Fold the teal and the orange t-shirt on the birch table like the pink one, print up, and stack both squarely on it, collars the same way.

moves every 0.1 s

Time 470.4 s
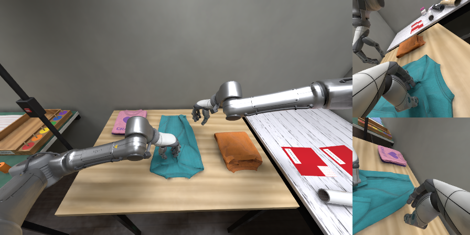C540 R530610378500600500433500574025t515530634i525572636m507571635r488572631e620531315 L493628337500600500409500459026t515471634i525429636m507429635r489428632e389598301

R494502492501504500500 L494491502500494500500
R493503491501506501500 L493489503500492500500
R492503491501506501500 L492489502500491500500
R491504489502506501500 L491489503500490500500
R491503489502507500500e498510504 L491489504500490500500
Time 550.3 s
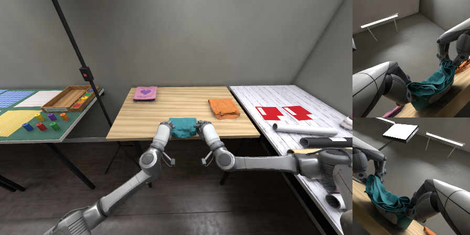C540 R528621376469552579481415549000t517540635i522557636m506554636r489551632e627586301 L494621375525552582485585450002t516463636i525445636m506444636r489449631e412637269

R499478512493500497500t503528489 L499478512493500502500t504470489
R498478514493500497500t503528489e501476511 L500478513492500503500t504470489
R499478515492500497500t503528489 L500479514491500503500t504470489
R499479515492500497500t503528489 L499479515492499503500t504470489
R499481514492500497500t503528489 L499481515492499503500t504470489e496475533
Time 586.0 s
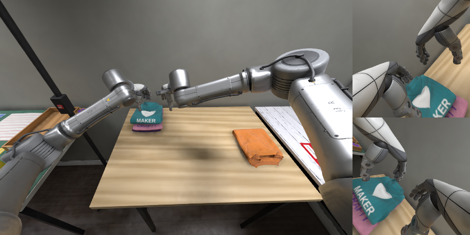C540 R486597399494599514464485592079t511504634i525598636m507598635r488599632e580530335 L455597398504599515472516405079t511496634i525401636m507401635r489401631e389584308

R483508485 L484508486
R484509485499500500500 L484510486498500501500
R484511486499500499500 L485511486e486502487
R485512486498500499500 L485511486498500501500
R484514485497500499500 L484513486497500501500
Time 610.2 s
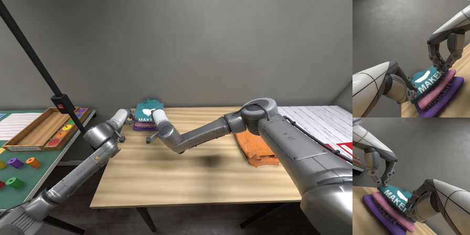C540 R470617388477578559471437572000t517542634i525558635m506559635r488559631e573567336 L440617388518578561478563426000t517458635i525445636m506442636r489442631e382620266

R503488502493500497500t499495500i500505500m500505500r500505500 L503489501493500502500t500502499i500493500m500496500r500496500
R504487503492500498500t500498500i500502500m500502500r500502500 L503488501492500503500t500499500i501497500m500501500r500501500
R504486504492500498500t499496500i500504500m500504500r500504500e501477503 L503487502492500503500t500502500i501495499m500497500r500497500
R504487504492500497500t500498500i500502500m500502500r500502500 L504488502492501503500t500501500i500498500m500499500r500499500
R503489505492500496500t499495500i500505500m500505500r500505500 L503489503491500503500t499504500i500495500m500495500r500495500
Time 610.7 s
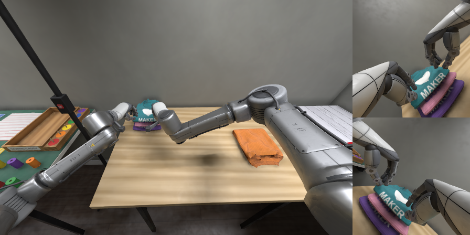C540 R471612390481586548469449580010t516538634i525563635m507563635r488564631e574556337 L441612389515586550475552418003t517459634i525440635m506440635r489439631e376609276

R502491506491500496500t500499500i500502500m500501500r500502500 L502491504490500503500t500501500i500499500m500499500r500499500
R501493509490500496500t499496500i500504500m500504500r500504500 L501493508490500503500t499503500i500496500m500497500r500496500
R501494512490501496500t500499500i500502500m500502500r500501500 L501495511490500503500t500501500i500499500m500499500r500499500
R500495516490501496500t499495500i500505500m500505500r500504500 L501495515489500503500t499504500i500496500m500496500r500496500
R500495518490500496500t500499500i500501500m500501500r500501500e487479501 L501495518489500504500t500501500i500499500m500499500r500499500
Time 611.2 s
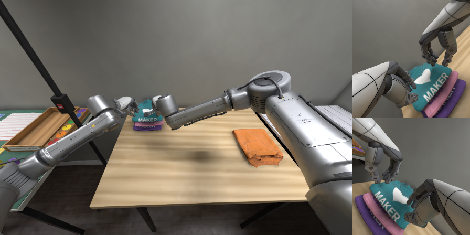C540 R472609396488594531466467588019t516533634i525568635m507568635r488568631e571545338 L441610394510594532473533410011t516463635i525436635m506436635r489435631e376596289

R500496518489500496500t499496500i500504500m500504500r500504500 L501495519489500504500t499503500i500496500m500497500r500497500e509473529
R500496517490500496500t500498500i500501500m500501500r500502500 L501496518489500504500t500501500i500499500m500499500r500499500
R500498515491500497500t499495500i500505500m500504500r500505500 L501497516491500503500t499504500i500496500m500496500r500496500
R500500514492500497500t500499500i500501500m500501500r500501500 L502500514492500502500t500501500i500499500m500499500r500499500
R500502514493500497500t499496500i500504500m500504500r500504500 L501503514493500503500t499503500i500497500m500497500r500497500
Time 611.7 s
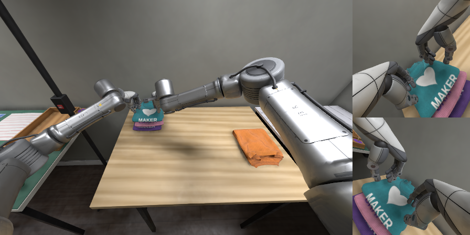C540 R471610405496599511464488592028t515529634i525573635m507573635r488573631e562537338 L440610404504599511472512405018t516467635i525432635m506432635r489431631e381585302

R500505513494500498500t500499500i500501500m500501500r500501500 L501505513494500503500t500501500i500499500m500499500r500499500
R501506510494501498500t499496500i500504500m500504500r500504500 L501506510494500502500t499504500i500496500m500496500r500496500
R501505506495500498500t499493500i500507500m500507500r500507500 L501506506494500502500t499506500i500494500m500494500r500494500
R501505502497500498500t498490500i500509500m500510500r500510500 L501505503t499509500i500491500m500491500r500491500
R500505500t499491500i500509500m500509500r500509500 L501505500t498510500i500490500m500490500r500490500
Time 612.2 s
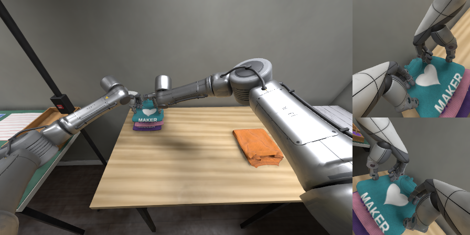C540 R471613409499600501463499593044t514521634i525581635m507581635r488582632e554537337 L440613408501600501471502404033t515474635i525425635m506425635r489424632e387581308

R501505499i500505500 L501505499500500500500t498511499i500489500m500489500r500490500
R501506499500500500500 L501505499r500493500
R501506499 L501506499
R501506499 L501506499500500501500
R501505499e494503500 L501505499
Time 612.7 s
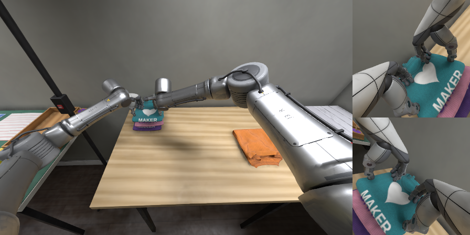C540 R471617409500600501464499593054t513516634i525586635m507586635r488587631e553540338 L440617408500600501471501404054t513484634i525414635m506414636r489414632e388583308

R501505499e494504500 L501504499
R501504499500500500500 L501505499499500500500
R501505498 L501505499
R501505499 L501504499
R502505499499500500500 L501504499
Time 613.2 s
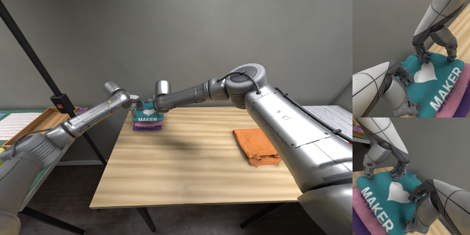C540 R471620409500600500464500593054t513516634i525586635m507586635r488587631e552541338 L440620408500600500471500404054t513484634i525414635m506414635r489414632e388584308

hold
R501501499
hold
Lt500501501
Rm500500501 L501500499
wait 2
R501501497i499501500 Lm501499500
R501501496 L501500497
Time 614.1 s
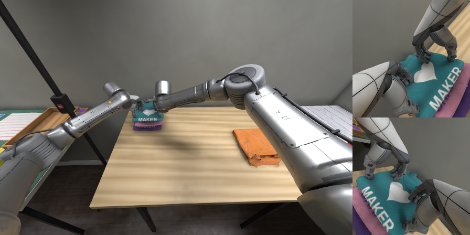C540 R471620409500600500464500593054t513516634i525586635m507586636r488587631e552541338 L440620408500600500471500404054t513484635i525414635m506414635r489414632e388584308

R501501496m499501500 L501500496
R501500495 L501500495
R502500494 L501500494t500501499
R502501493i501499501 L501500494
R501501493t500498500m501499500 L501500494m499501500
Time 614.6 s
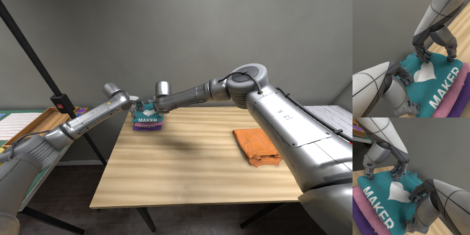C540 R471620408500600500464500593055t513516634i524587635m506587636r488587631e553541338 L440620406500600500471501404055t513484634i525413635m507413635r489414632e387585307

R501500494t500498499 L501500494
R501500494 L500500495i500501500
R501501495t500498500 L500500496
R501501496i500498499m500498499 L501500497i500502500
R501500497 Lm500501500
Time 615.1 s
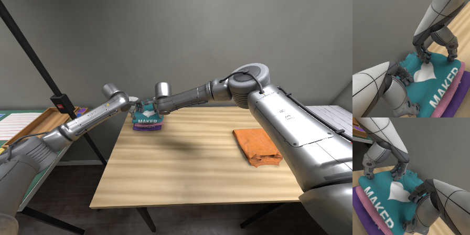C540 R471620406500600500464500593055t513516634i525587636m507587635r488587631e554541338 L440620404500600501471501404055t513484634i525413636m506413635r489414632e386585306

Rt500498500 Lt500501501
Li500502500
hold
hold
Rt500499501 Lt500502500i500502500
Rm500500501 Li500503500m501501500
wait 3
Ri500500501
hold
hold
Ri500500499 Li500501499
Lt500501499m499500499
hold
Lm499500500
R501500500t500498499m500500499 L501500500
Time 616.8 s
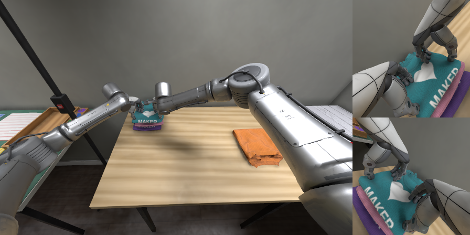C540 R471620405500600500464500593055t513516634i525586635m506586636r488587631e554540338 L440621404500600500471500404054t513484633i525414635m506414634r489414632e386585306

R501500501 L501499501m500500501
R501500502 L501499502t500501501i499501501
R501500502 L501500503
R501500503m500501501 L501500503i500500501
R501500504t500501501 L501500504i500499500m501499500
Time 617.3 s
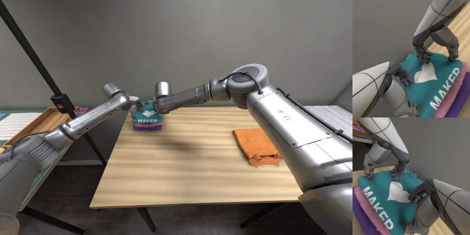C540 R471620407500600500464500593056t513514633i525585635m506585634r488587631e554541338 L441620406500600500471500404054t513486634i524416636m506415635r489414632e387585307

R501500505m500502501 L501500505
R501500505i500501501 L501499505t500499500i500498500
R502500505t500502500 L501499505
R502500505 L501499505i501497500
R501500504i499502500 L501499505t500498500m500498500
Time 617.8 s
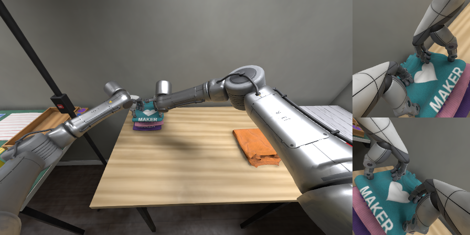C540 R471620410500600500464500593055t513514634i525585636m506585635r488587631e552542338 L441620408500600500471500404055t513486634i524415635m507414635r489414632e389584309

R501500504t500502500m500502501 L501499504
R502500504 L501500504
R502499503i500502500m500502501 L501500503m499499501
R502500503m500503500 L501499502m499500501
R501500502 L501499502
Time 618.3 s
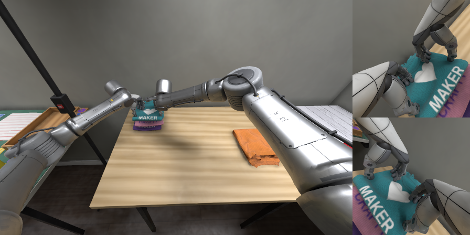C540 R472620413500600500464500593055t513516634i524586636m507586636r488587631e551543338 L441620411500600500471500404055t513485634i525413635m506413636r489414632e390584310

R501500501i501501500m500502500
Li500501500
Lt500499499
hold
Rm500501500 Li499500500m500499499
Rt500500499
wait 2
Rm500501500 Li500501500
Lt500499501
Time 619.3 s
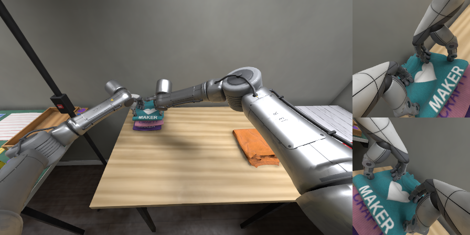C540 R472620413500600500464500593055t513516633i525586636m507587635r488587631e550543338 L441620411500600500471500404055t513484633i524414635m506414635r489414632e391584310

Rt500500501m500500501 Lm501500501
Li501500500
R501498499 L501498500
R501496499501500500500i500500499e497496499 L501495500
R501494498e499496499 L501492499501500500500t500501500
R501492498501500501500e500498500 L501491498
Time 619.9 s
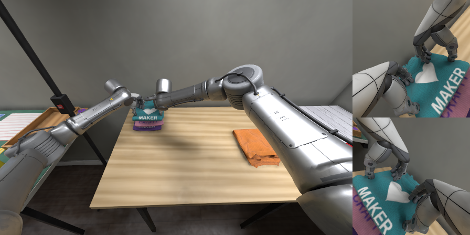C540 R472619413500600501464499593055t513516634i525586635m507586636r488587631e551541338 L441619411500600501471501404054t513484634i525414635m507414636r489414632e390583310

R502492498501500501500i500500501 L501491498501500500500m499500500
R502491499m500500499 L501491499502500499500
R502491499501500500500 L501492499
R502491498 L501492499501500500500
R503491498501500501500t500499500i500501500m500501500r500501500 L502491498503499500500t500502500i500498500m500498500r500498500
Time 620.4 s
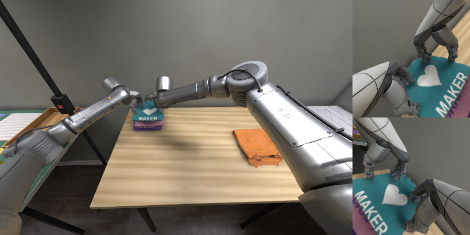C540 R472615413499600502464497593055t513516634i525586636m507586635r488587631e552539338 L441615411501600504471504404055t513485634i525414635m506414636r489414632e390582310

R505490498501500501500 L504490496505498499500
R510489497501500500500t500497500i500503500m500503500r500502500 L506490493507497498500t500503500i500497500m500497500r500497500
R516489496501500500500m500502500 L509490491508497498500
R523488495t500497500i500502500m500502500r500503500 L513490489508497498500t500503500i500497500m500498500r500497500
R529488494t500497500i500502500m500502500r500503500 L516492488508497498500m500498500r500497500
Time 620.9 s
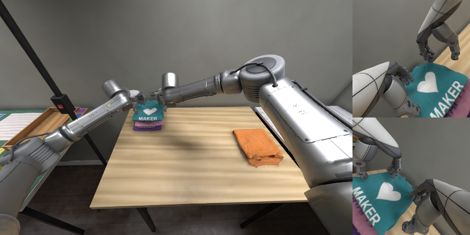C540 R480609412499600504464496593061t512512634i525589636m507589635r488590631e561535337 L446610408504598518477518404062t512488634i525410635m506410636r489409632e387587306

R533489493t500497500i500503500m500503500r500503500e529489497 L516494488508497498500t500503500i499498500m500497500e500514493
R534490493500500501500t499497500i500504500m500504500r500503500e529489495 L515497488508496498500i499498500m500497500r500498500e502515493
R531491493 L516499489508496498500t500503500i500497500m500497500r500498500
R529492494500500500500t500497500i500502500m500502500r501502500 L517502489507497499500r500498500
R528494494i500502499m500502500r501502500 L517504489506497499500t500502500i500498500m500498500r500497500
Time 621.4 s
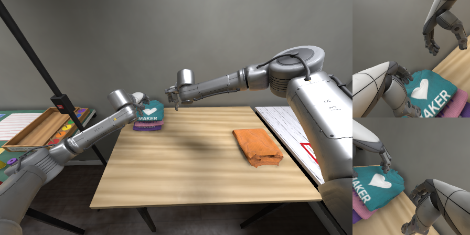C540 R497604409498600505464494593069t512508634i525594636m507594635r489594632e578529335 L454609403505595532484533407070t512492634i525406635m506406636r489406632e388595302

R527494494i500501500r500502500 L517504490507496499500r500498500
R526494495t500498500i500502500m500502500r500502500 L515505491507496499500t500502500i500498500m500498500r500498500
R525494495e517495494 L511505493506497499500
R524494495r500501500e516493493 L508505495505498499500
R523495495e516495493 L504505497504498500500
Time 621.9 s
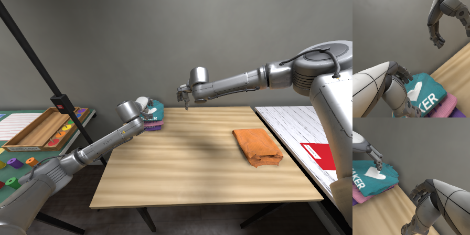C540 R510602407498600505464494593073t511506634i525596636m507596635r489596632e590526331 L460612400505590543490543410073t511494634i525404635m506404636r489404632e393605299

R522496495t500499500i500501500m500501500r500501500e516497493 L501505498502499500500
R522496496e515497493 L500505499
R520496496t500499500m500501500r500501500e512497494 L500505499
R518496496 L500506499
R517497496t500499500i500501500m500501500r500501500 L500506500
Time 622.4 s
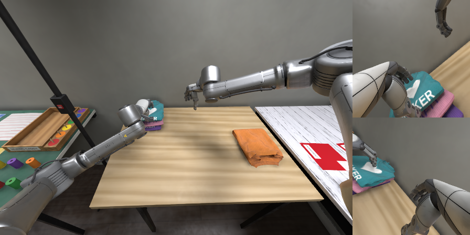C540 R520600405498600505464495593075t511506634i525596636m507597635r489597632e599524327 L460615400504590544491544411073t511494634i525404635m506404636r489404632e394608297

R516498496 L500505500
R515498497t500499500m500501500r500501500 L500505499
R514498497 L500505499
R513498497t500499500i500501500m500501500r500501500 L500505499
R512498497 L500505500
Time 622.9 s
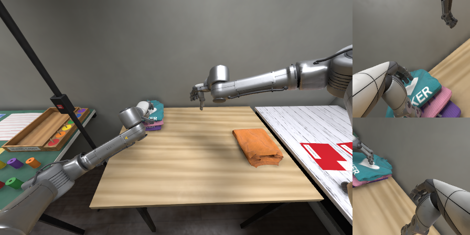C540 R529599404498600505464495593077t511504634i525598636m507598635r489598632e605523323 L460618400504590544491544411073t511493634i525404635m506404636r489404632e394609296

R511499497t500499500 L500505500
R511499498 L500506500
R508499499 L500506500
hold
R500500499 Lt500503500
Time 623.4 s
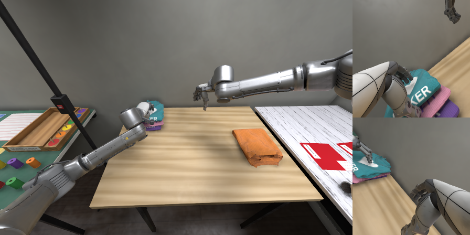C540 R533599404498600505464495593078t511504634i525598636m507598635r489599632e608523322 L460620401504590543491543410072t512492634i525404635m506404636r489404632e395610296

R500499499 Lt500503499
R500499499 Lt499504499
R502499498
R506500497 L499502498
R511500497e504498497 L499502497t499504500
R513500496 L499502497t499505500
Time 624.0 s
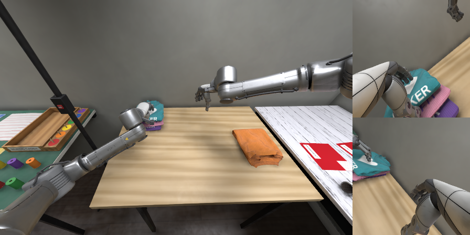C540 R536600403498600505464495593078t511504634i525598636m507598635r489599632e610523320 L460620400504590543491544411071t512491634i525404635m506404636r489404632e395610295

R514500495 L499502496t499506500
R516501495 L499502495t499507500
R518501495 L499502495t499508500
R519501494 L499502495t499509500
R520501494 L499502495t498510500
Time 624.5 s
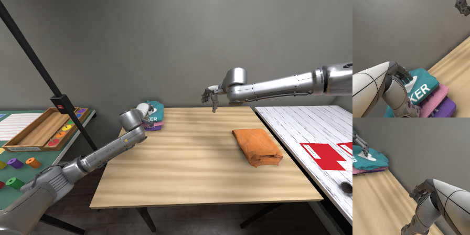C540 R546600401498600505464495593078t511504634i525598636m507598635r489599632e616523315 L460620398504590544491544411071t512491634i525404635m506404636r489404632e394611294

R520501494 L499502495t498511500
R520502494 L499500496t499505499
R519501494e508498492 L500499496t500500499
R516500495e506497493 L500499496t501496500
R514500495e505499495 L499499496t501495501e498498500
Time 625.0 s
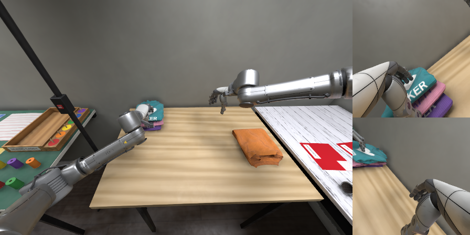C540 R556601398498600505464495593078t511504634i525598636m507598635r489599632e623522310 L459620397504590544491544411077t511498634i525404635m506404636r489404632e393612293

R513501496 L499499496e498498500
R511500496 Lt500497500e500499501
R508500497 L499499498
L499499498
hold
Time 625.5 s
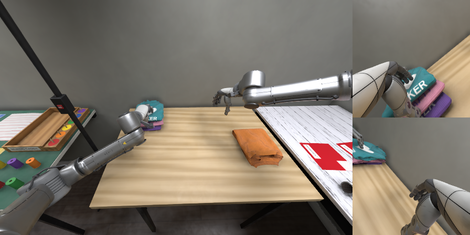C540 R561602397498600505464495593078t511504634i525598636m507598635r489599632e625522307 L459621396504590544491544411074t511494634i525404635m506404636r489404632e392611293

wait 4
R499499498 L499499499
hold
L499499499
R499499499
hold
R498499499 L499498499
R491499499 L499494499499500500500
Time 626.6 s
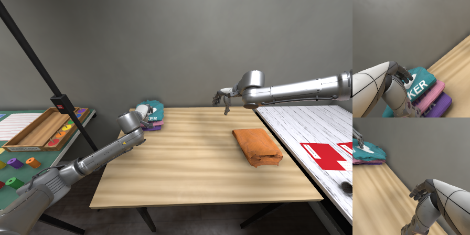C540 R560602397498600505464495593078t511504634i525598636m507598635r489599632e625522307 L459620396504590544491544411074t511494634i525404635m506404636r489404632e392611292

R483500500500501500500 L499491499498499500500
R479500501499501501500 L499490499498499500500
R478500501 L498489499498500500500
R477500500500501501500t500502500i499499500m500499500 L498489499498500500500
R476500500500501501500t500507500i499496500m500497500r500499500 L498489498498499501500
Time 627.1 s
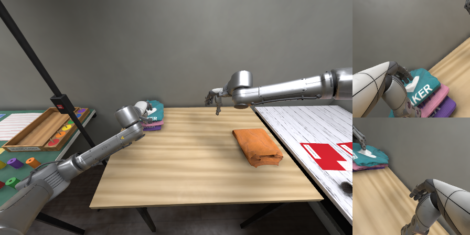C540 R548603398496600503466495594077t511505634i525597636m507598635r489599632e621524312 L458615395504592540492540409074t511494634i525404635m506404636r489404632e392608295

R476501501499501501500t500499500i500501500m499500500e484501514 L497491499498499501500
R475502501t500498500i500501500m500500501 L496492500497499500500
R474502502500501501500 L493494500496499499500
R473502502499502501500i500499500 L490495501495499500500
R471502501t500502500m500499499 L486496502494498500500
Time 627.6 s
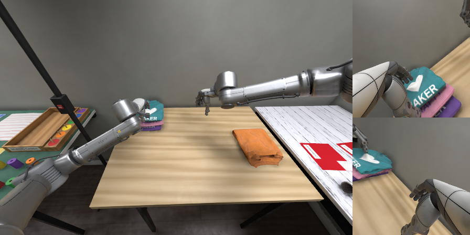C540 R534604399495600501468497595076t511505634i525597636m507597636r489598632e612525319 L455612396503594533494533406074t511494634i525404635m506404636r489404632e390604298

R470503501499501501500t500507500i500496500m500498499r500499500 L482496503493498499500
R470504502499501501500t500501500i500499500m500500499e477504515 L477496503493498499500
R470505502499502501500t500502500i500498500m500499500e474505516 L474496504493498499500
R470505503500502501500t500497500i500501500m500500501e477508514 L474497505493498499500
R469505503500501502500e476510514 L474497505493498500500
